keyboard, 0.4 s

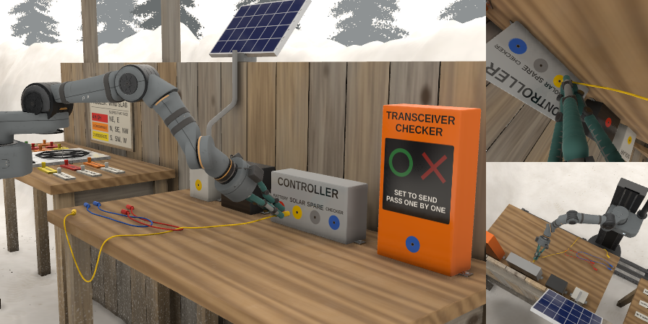R 95 388 1527, 66 60 44, -49 80 -35, 9. Base. Camera 452, 0 16 99, 100 0 0

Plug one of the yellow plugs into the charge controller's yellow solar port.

> d1 w2 x9
